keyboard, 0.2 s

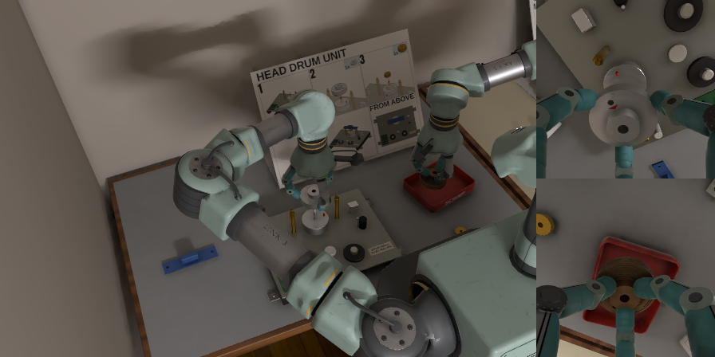R 300 966 920, 0 100 0, -33 0 94, 21, tips 0 -19 146, 14 9 145, -18 10 146. L 21 931 838, 0 100 -1, 35 -1 -94, 56, tips 0 34 146, 31 -19 147, -32 -21 146. Base. Camera 1066, -6 72 69, 100 9 0

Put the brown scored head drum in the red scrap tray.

R> d11 f17 w12 x15 L> f25 s1 x15
